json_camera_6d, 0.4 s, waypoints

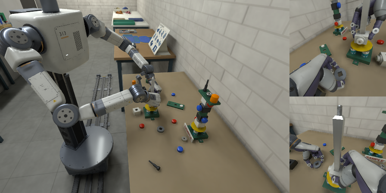R 44 32 931, -11 35 93, 99 -7 14, 22, tips 14 21 124, 14 71 126, 6 45 63, -10 43 56, -22 42 51. L 60 21 1089, -24 94 25, -85 -32 41, 24, tips 16 -17 124, 16 -69 125, 7 -44 69, -9 -40 61, -21 -40 55. Base. Camera 669, 3 -81 -59
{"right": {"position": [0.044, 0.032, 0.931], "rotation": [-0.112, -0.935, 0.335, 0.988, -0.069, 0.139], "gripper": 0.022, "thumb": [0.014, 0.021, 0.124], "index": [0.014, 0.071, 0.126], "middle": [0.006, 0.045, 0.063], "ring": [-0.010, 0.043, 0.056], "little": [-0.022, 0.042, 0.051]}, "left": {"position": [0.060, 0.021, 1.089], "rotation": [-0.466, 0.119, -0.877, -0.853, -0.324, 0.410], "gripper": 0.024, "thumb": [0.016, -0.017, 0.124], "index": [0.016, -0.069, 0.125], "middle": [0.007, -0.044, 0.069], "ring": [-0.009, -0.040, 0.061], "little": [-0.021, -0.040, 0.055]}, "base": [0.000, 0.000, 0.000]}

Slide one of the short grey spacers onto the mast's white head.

{"right": {"position": [0.044, 0.034, 0.933], "rotation": [-0.111, -0.931, 0.348, 0.988, -0.066, 0.139], "gripper": 0.007, "thumb": [0.016, 0.043, 0.118], "index": [0.018, 0.048, 0.119], "middle": [0.006, 0.044, 0.063], "ring": [-0.011, 0.043, 0.056], "little": [-0.021, 0.040, 0.052]}, "left": {"position": [0.060, 0.022, 1.089], "rotation": [-0.469, 0.120, -0.875, -0.854, -0.313, 0.415], "gripper": 0.010, "thumb": [0.016, -0.040, 0.119], "index": [0.019, -0.048, 0.119], "middle": [0.007, -0.044, 0.063], "ring": [-0.009, -0.041, 0.057], "little": [-0.021, -0.042, 0.051]}, "base": [0.000, 0.000, 0.000]}
